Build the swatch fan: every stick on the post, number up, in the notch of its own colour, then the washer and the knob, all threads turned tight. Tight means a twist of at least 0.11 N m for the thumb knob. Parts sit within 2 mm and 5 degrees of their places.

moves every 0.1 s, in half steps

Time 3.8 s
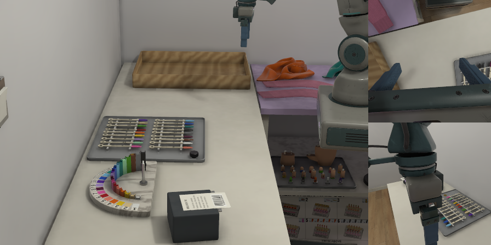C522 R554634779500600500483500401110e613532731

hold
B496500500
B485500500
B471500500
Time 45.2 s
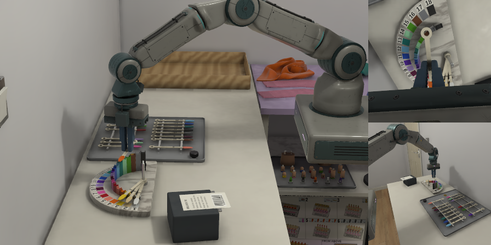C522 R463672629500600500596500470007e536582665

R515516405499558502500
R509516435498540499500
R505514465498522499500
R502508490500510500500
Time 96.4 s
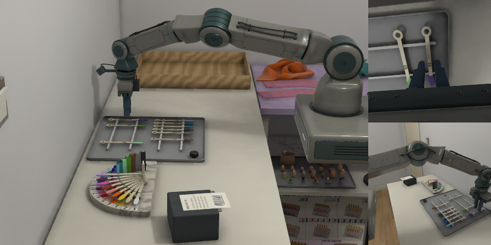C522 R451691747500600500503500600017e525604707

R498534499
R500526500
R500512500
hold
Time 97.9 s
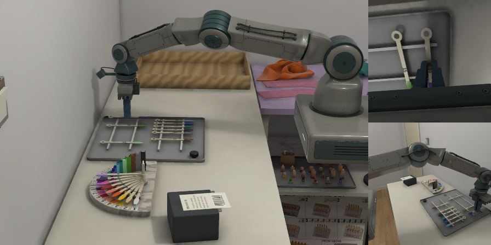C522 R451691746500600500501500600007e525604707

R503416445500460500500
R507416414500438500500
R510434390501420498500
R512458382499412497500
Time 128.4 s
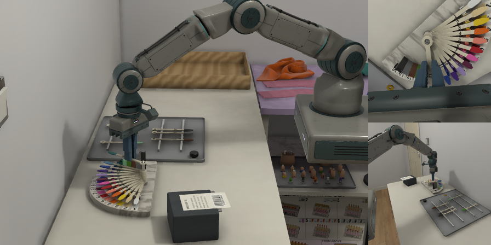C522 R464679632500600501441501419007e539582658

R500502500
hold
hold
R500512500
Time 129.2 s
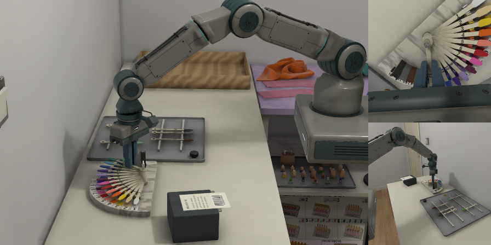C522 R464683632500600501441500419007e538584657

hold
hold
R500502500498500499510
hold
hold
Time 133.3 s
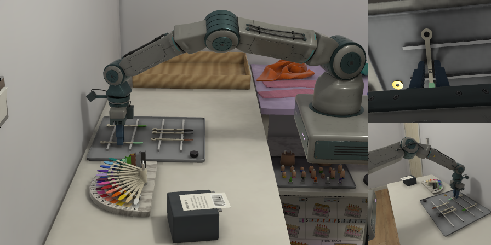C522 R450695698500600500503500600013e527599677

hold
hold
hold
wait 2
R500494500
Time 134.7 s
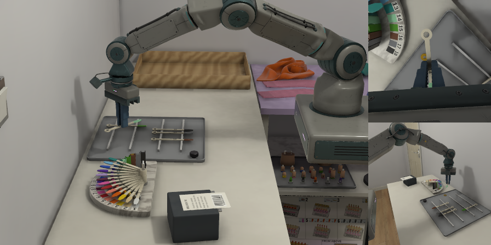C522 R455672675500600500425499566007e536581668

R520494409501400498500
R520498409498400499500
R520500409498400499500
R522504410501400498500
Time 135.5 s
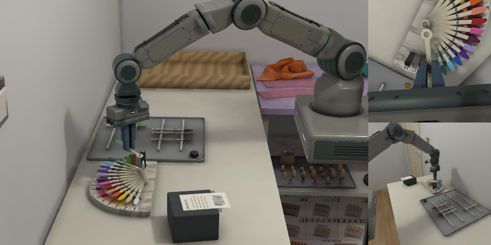C522 R463675638500600500422500437007e540579659

R507508473500470500500
R504502491498488499500
hold
R500498500500500500500
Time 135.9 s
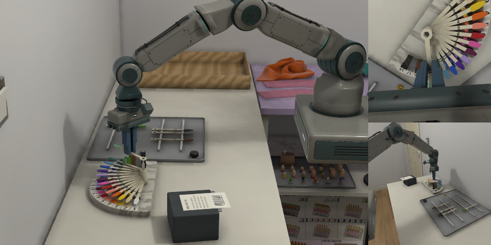C522 R464675636500600500428500431007e540580658

hold
R500502500
R499508502
R499516502
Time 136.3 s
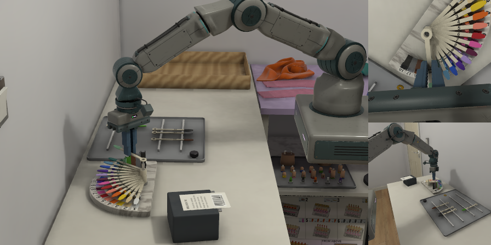C522 R464676636500600500428500431007e540580658

R499518502
R500516500
hold
R500502500
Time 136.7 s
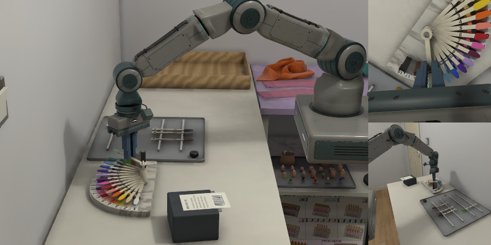C522 R464679636500600500428500431007e539582658

hold
hold
R502510501
R502520501
R500520500
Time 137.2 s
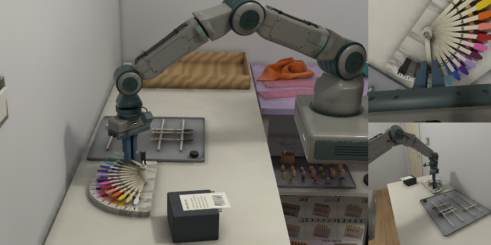C522 R464682636500600500428500431007e539583658

R500512500
R500506500
hold
hold
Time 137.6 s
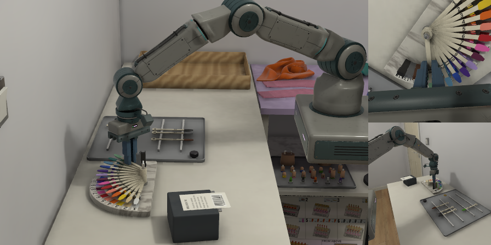C522 R464683636500600500428500431007e538584658

hold
R500500500500500500510
hold
hold
hold
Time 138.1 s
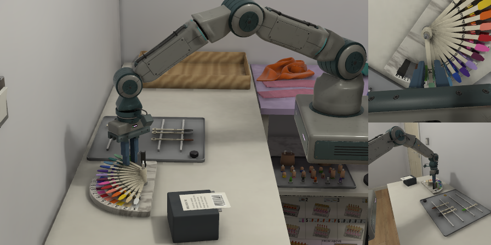C522 R464683636500600500428500431017e538584658

R500494500
R500486500
R501470503
R500450506500504500500
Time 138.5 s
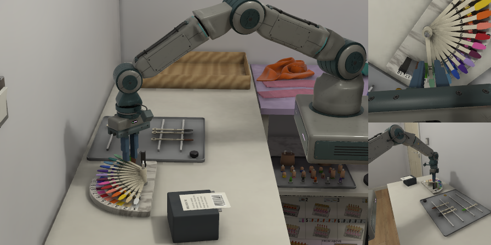C522 R464679636500600500428500431017e539582658

R496448524500518500500
R493464553500536500500
R488482583500556500500
R484492604500570500500
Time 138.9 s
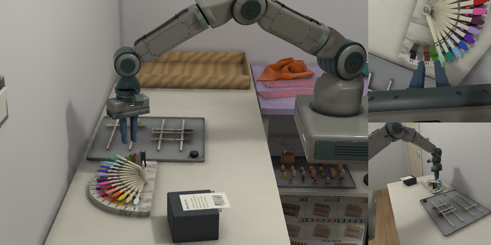C522 R462672649500600500410500457017e541576662

R484500614500578500500
R485504617500582500500
R485508617500582500500
R483516616500580500500
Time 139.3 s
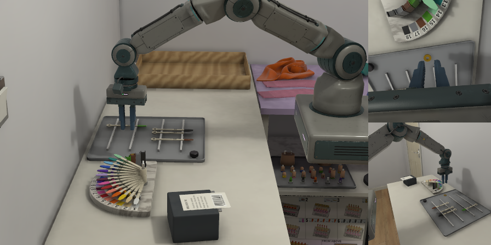C522 R459673675500600500401500517017e538576670

R484524614500580500500
R484528614500580500500
R483530616502580501500
R483530616502580501500
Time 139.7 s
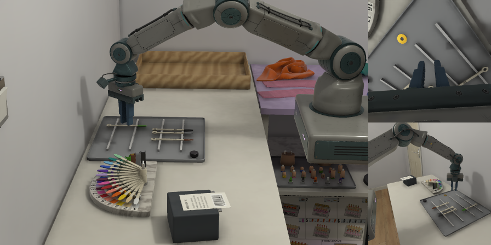C522 R455679700500600500429500570017e533582678

R484530614500580500500
R485530617499580502500
R484530612501578503500
R486528602502572501500
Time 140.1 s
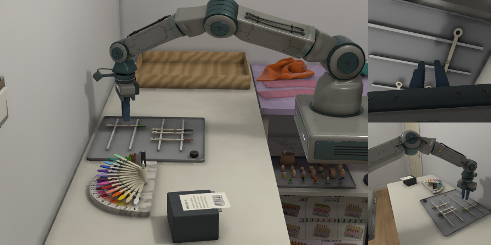C522 R452686724500600500481500598017e527592690

R490522578500556500500
R494512547500534500500
R498504521502514501500
R500502506502504501500
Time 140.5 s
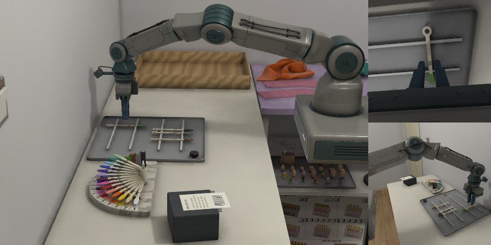C522 R451688733500600500503500600017e525599697

hold
hold
hold
R498504499
R498512499
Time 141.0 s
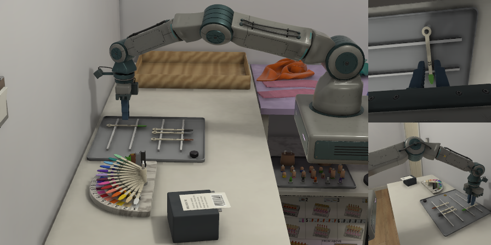C522 R451688733500600501503499600017e525600697

R498526499
R498534499
R500530500
R500518500
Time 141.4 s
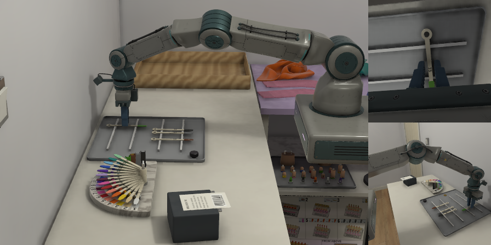C522 R451695733501600501503499600017e524604698

R500506500
hold
R500500500499500502483
hold
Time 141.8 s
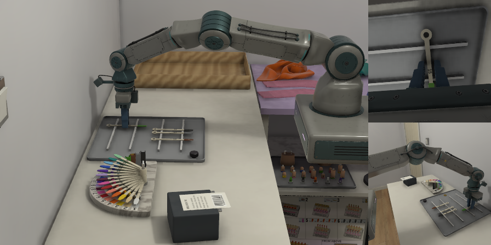C522 R450696733500600500503500600013e524604698

hold
hold
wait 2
R500492500
R501482498
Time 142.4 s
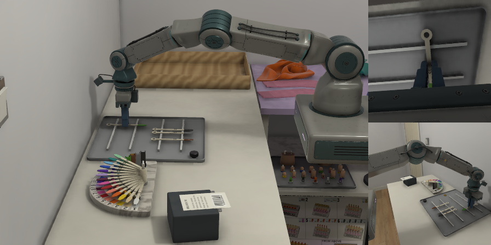C522 R450695733500600500503500600007e524603698

R502456490500494500500
R505432476501484498500
R510416444501464498500
R515416411500442500500
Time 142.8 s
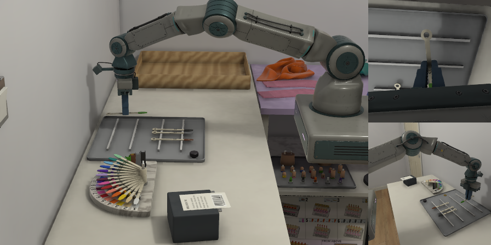C522 R452680725500600500483500599007e527593693

R518434386500426500500
R522456377501420498500
R521480375499418497500
R522494373499418497500e525472443
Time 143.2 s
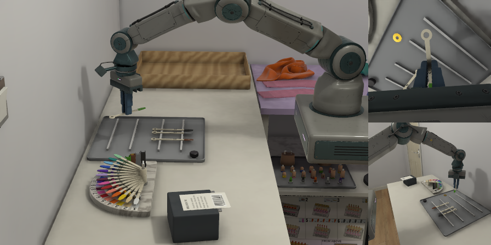C522 R456672698500600500430500572007e534579680

R521500375501418498500
R522500373500418500500
R521500375498418499500
R521500375498418499500
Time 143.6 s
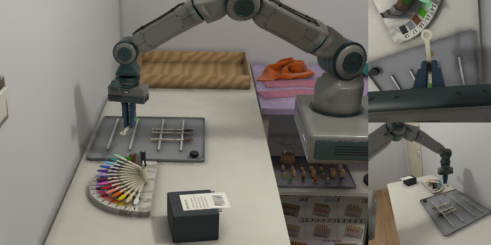C522 R460672671500600500401500517007e539575669

R521504375500416500500
R521508375500418500500
R520512383500424500500
R517516399500434500500
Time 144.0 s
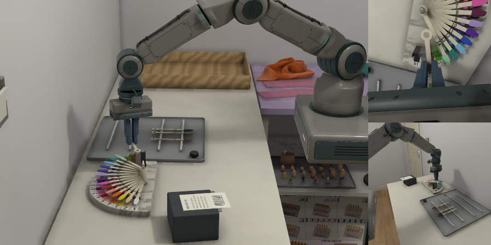C522 R464674644500600500409500459007e542576660

R513514432500454500500
R506508464498476499500
R501502487498492499500
R501500498500498500500
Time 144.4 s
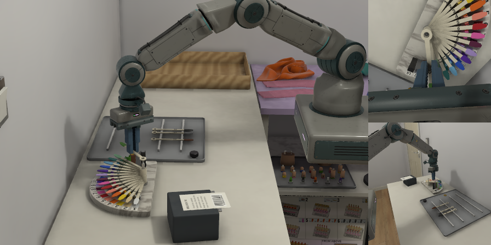C522 R465675637500600500417500444007e542578657

hold
hold
R499508502
R499516502
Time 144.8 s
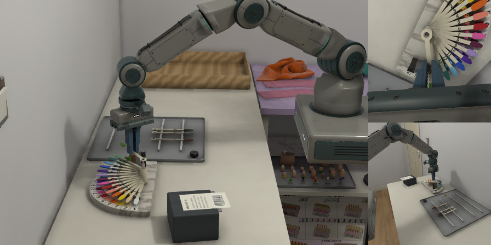C522 R466677637500600500417500444007e542578657

R500520500
R500516500
R500510500
hold
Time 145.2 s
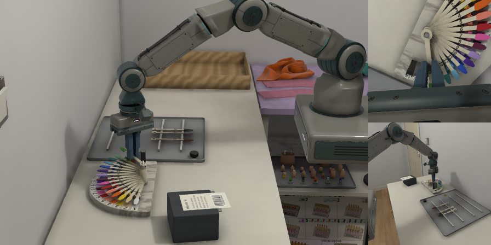C522 R466680637500600500417500444007e541580657

hold
hold
R499506502
R499512502
R500514500
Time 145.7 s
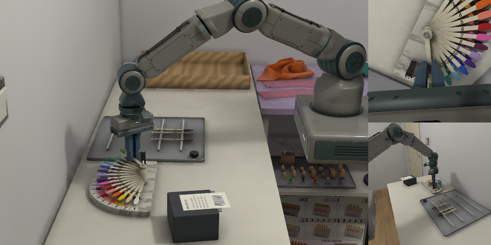C522 R465681637500600500417500444007e540580657

R500512500
hold
hold
hold
R502500501500500500510
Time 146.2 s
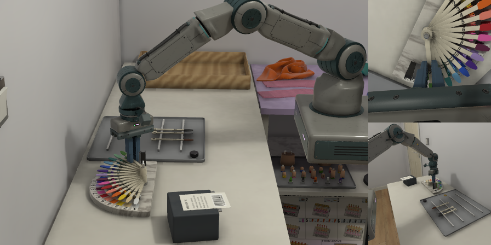C522 R465682637500600500417500444007e540581657

hold
hold
hold
R500498500
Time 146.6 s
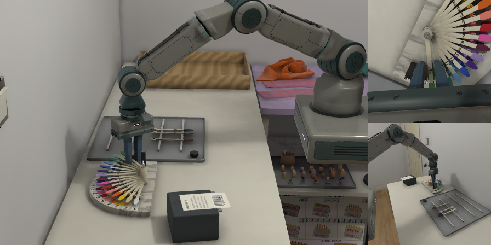C522 R466682637500600500417500444017e540581657

R500490500
R499478502
R501462507500506500500
R507450520500518500500
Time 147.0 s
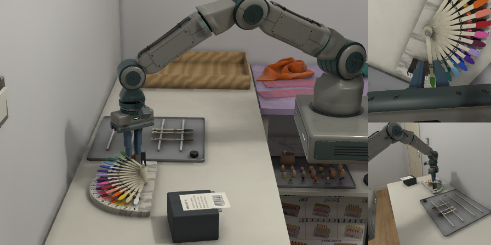C522 R466676638500600500415500447017e541579657

R515460547500544500500
R524480573500568500500
R528502591500586500500
R531516599500594500500
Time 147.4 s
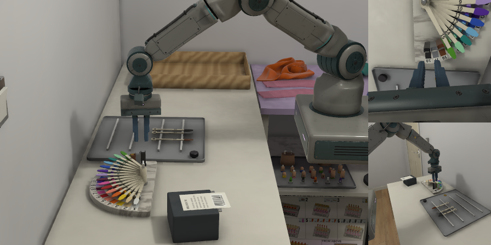C522 R471674655500600500400500498017e546570660

R533526604500596500500
R533528604500596500500
R533530604500596500500
R531530603500596500500
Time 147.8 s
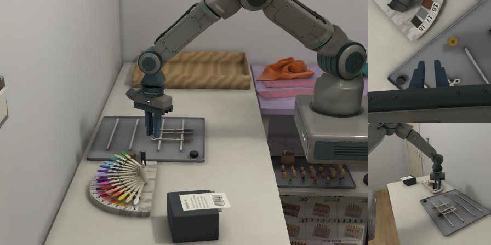C522 R479680677500600500424500565017e547567664

R531530603500596500500
R532530602500596500500
R531528595500590500500
R526524584502578501500
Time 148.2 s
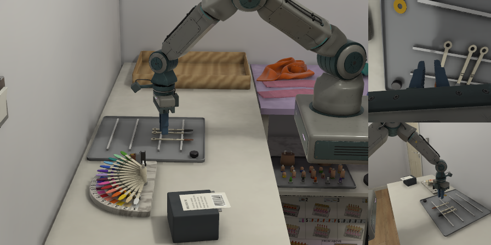C522 R485686698500600500484500599017e544568668

R518516557503552499500
R509510530501528498500
R504504510
R501500503500502500500
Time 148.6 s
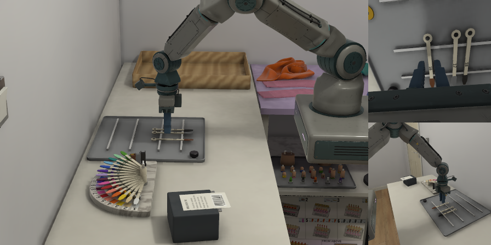C522 R487688704500600500503500600017e542570669

hold
R501500498
hold
R500506500
R500514500
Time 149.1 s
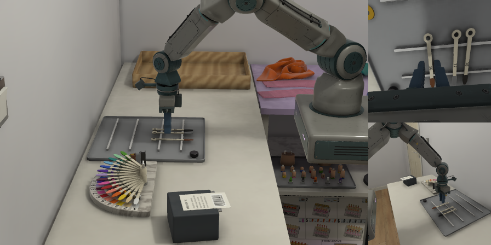C522 R487688704500600500503500600017e542570669

R500526500
R502534501
R501530503
R500518500
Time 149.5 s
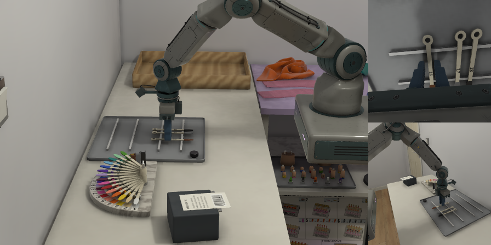C522 R488695704500600500503500600017e539574670

R500506500
R500502500
hold
R500500500500500500483
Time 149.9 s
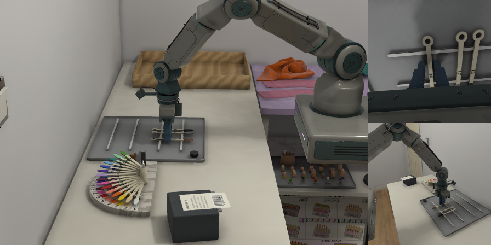C522 R488696704500600500503500600017e539574670

hold
hold
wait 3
R500492500
R500480500
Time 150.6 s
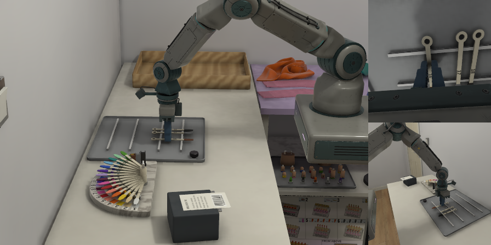C522 R488695704500600500503500600007e539574670

R497456490500492500500
R493432475500480500500
R486418445500452500500
R478416411500426500500
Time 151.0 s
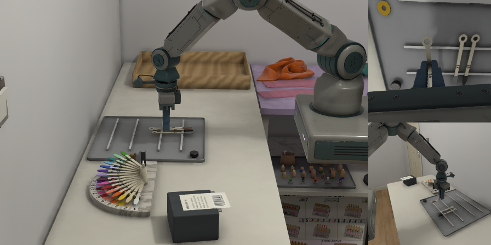C522 R486682698500600500485500599007e545566668

R471434387501406498500
R467458379501396498500
R466482376500394500500
R467496374498394499500
